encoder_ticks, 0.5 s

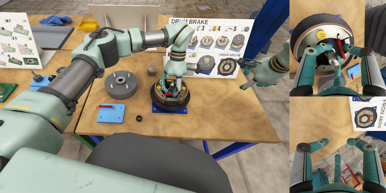R joints 108 56 -112 111 -131 84 -104, 552 -326 165, 41 -9 -91, 66 -65 36, 56, tips 0 -36 146, 31 18 147, -31 18 147. L joints 84 5 -89 67 -115 116 -133, 489 -25 92, -34 -6 -94, -85 -40 34, 34, tips 0 25 147, 21 -12 146, -22 -13 147. Torso joints 399. Base. Head 13 54. Camera 98 14 564, 57 13 -81, 22 -97 0
3280,2686,779,3313,559,3006,870,56,0,-36,146,31,18,147,-31,18,147,3008,2108,1037,2805,738,3370,540,34,0,25,147,21,-12,146,-22,-13,147,399,0,0,2048,2194,2660

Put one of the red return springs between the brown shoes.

3280,2685,779,3313,559,3006,870,55,0,-36,146,31,18,147,-31,18,147,3005,2110,1043,2815,731,3372,611,34,0,25,147,21,-13,146,-22,-13,147,399,0,0,2048,2195,2660
